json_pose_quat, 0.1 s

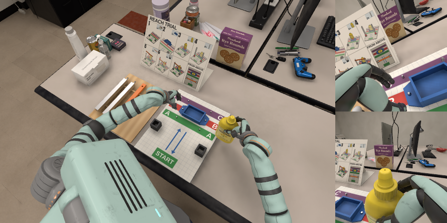R 565 -127 174, 13 69 -71, 98 -19 0, 45, tips 10 9 105, 17 66 105, 3 67 106. L 619 147 89, 5 -30 -95, -99 -13 -1, 43, tips 13 -13 104, 17 -69 106, 3 -70 106. Base. Camera 97 -126 975, 44 28 -85, 46 -89 -6
{"right": {"position": [0.565, -0.127, 0.174], "rotation": [0.245, -0.712, -0.589, -0.293], "gripper": 0.045, "thumb": [0.010, 0.009, 0.105], "index": [0.017, 0.066, 0.105], "middle": [0.003, 0.067, 0.106]}, "left": {"position": [0.619, 0.147, 0.089], "rotation": [0.099, 0.741, -0.653, 0.118], "gripper": 0.043, "thumb": [0.013, -0.013, 0.104], "index": [0.017, -0.069, 0.106], "middle": [0.003, -0.070, 0.106]}, "base": [0.000, 0.000, 0.000]}

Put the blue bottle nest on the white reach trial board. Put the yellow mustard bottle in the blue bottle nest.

{"right": {"position": [0.582, -0.081, 0.186], "rotation": [0.247, -0.706, -0.595, -0.293], "gripper": 0.030, "thumb": [0.015, 0.050, 0.092], "index": [0.017, 0.038, 0.097], "middle": [0.003, 0.050, 0.101]}, "left": {"position": [0.611, 0.191, 0.094], "rotation": [0.093, 0.793, -0.589, 0.124], "gripper": 0.034, "thumb": [0.013, -0.014, 0.104], "index": [0.017, -0.066, 0.106], "middle": [0.003, -0.066, 0.106]}}
